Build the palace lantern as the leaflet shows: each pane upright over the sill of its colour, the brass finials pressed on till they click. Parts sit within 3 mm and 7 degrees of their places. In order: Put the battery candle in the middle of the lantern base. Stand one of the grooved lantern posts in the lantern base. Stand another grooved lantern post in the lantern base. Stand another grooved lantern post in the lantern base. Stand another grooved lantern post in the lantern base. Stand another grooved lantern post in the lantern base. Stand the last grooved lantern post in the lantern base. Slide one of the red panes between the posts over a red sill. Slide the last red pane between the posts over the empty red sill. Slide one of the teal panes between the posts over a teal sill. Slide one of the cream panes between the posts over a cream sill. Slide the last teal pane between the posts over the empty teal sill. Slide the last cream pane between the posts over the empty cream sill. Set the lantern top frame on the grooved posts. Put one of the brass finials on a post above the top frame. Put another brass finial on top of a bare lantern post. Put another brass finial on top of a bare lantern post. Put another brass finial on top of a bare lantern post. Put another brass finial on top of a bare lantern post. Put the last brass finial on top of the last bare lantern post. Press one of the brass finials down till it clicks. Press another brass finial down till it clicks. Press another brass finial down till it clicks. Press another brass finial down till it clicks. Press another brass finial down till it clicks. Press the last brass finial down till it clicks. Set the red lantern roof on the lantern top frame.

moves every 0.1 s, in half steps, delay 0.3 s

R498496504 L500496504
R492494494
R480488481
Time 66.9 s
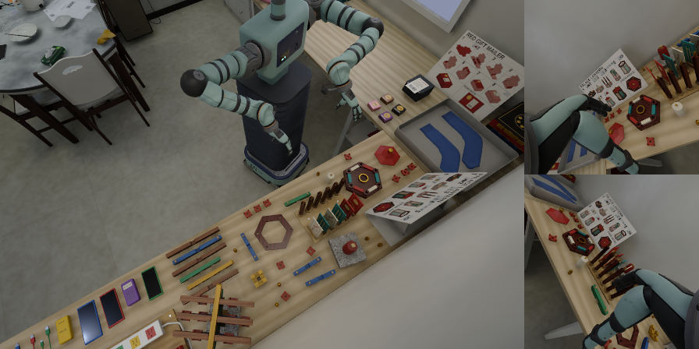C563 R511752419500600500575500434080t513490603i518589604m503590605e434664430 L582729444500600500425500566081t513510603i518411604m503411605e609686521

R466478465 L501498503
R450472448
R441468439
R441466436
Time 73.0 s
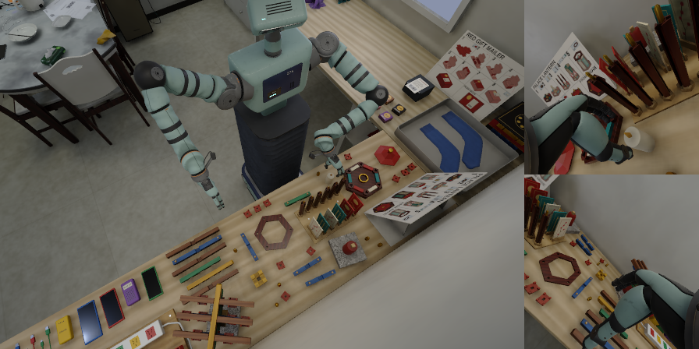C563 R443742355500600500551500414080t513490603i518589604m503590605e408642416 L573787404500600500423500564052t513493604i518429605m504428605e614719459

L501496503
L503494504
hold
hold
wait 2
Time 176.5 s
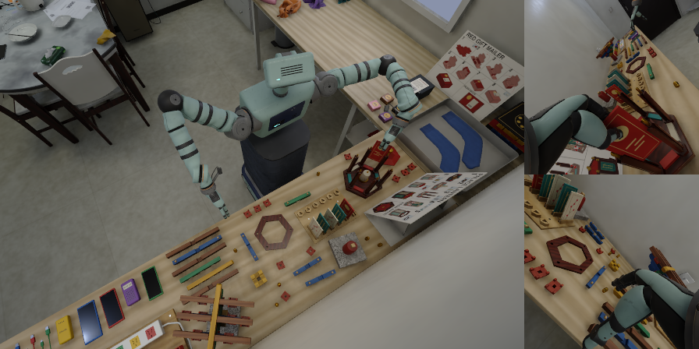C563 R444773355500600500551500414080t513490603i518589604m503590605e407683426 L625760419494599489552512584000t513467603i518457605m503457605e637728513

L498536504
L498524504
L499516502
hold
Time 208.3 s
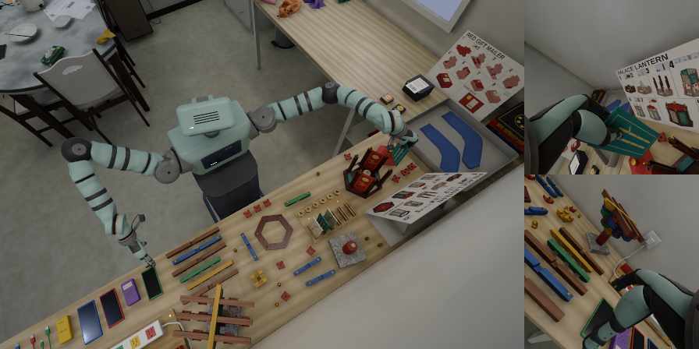C563 R371773305500600500550500414080t513490603i518589604m503590605e335683376 L635733403512599506401512501000t513466604i518456604m503457605e564712459

Lt505460473i498525484m502520485
hold
hold
L497498501500504504500
L498502499502510510500
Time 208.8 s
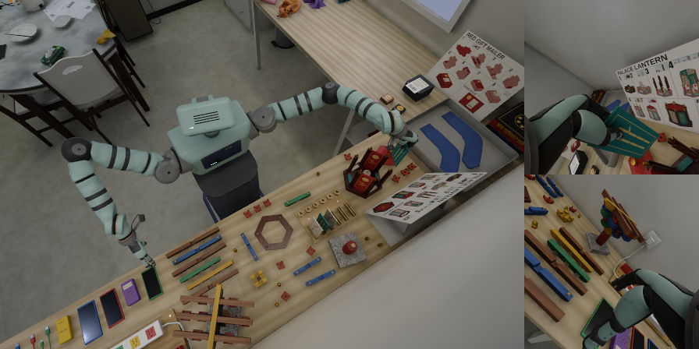C563 R371773305500600500550500414080t513490603i518589604m503590605e335683376 L634733402512599506401512501000t513466604i518456604m503457605e564712459

L499504497503512511500
L499508497504512509500
L499516497504506505500
L499522497506502501500
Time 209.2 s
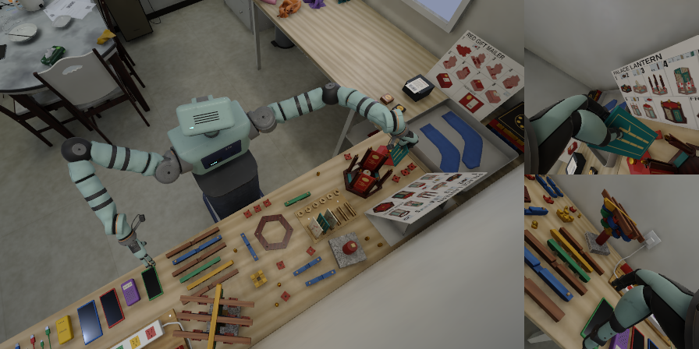C563 R371773305500600500550500414080t513490603i518589604m503590605e335683376 L634733402507600506400507506000t514466604i517456604m503458604e564712458

L498514499
hold
hold
L497496501
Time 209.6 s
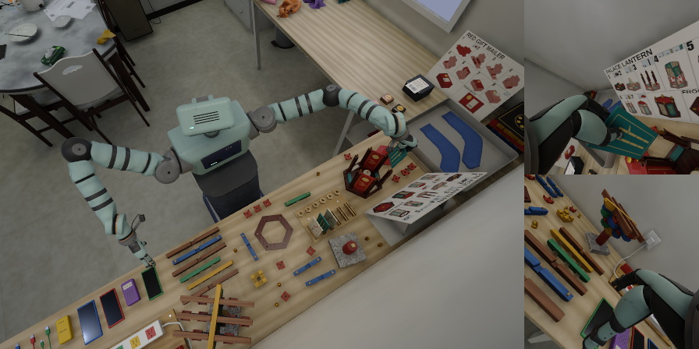C563 R371773305500600500550500414080t513490603i518589604m503590605e335683376 L634738401504599510401503510000t514466604i517456604m503458604e564714456

hold
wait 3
L498496504499504502500
L498498504498506504500
L496500503496506503500
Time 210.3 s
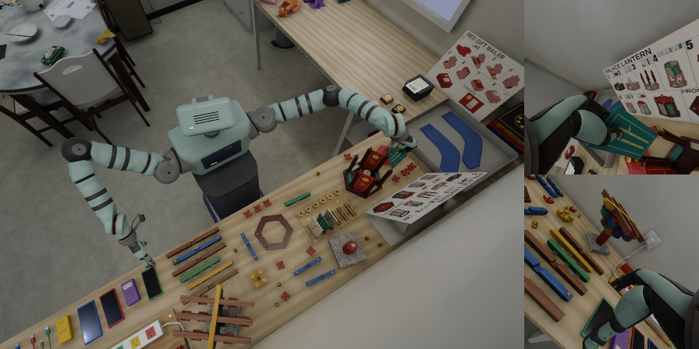C563 R371773305500600500550500414080t513490603i518589604m503590605e335683376 L634738401505599510401504510000t514466604i517456604m503458604e565714456

L496502503496504503500
L499502502499502502500
L499502502
L497502501
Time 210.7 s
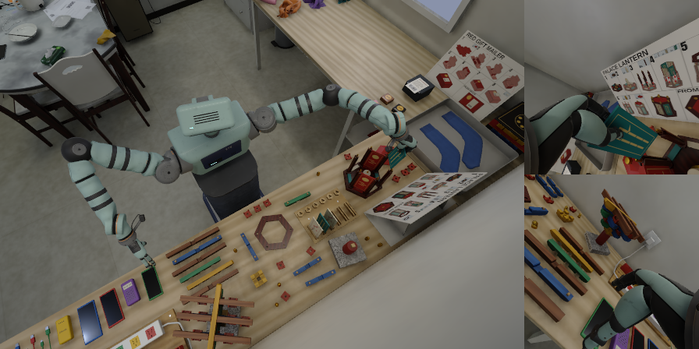C563 R371773305500600500550500414080t513490603i518589604m503590605e335683376 L634739401503600508401502514000t514466604i517456604m503458604e564714457

hold
hold
hold
hold
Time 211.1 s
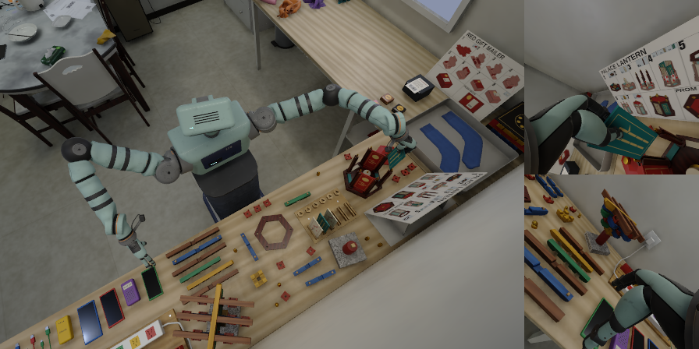C563 R371773305500600500550500414080t513490603i518589604m503590605e335683376 L634740401502600508401501514000t514466604i517456604m503458604e564714458

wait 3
L498496499
L497496496
L497498501496500500500
L497500505494500499500t503460473
L498500508494500499500
L498500508496500500500
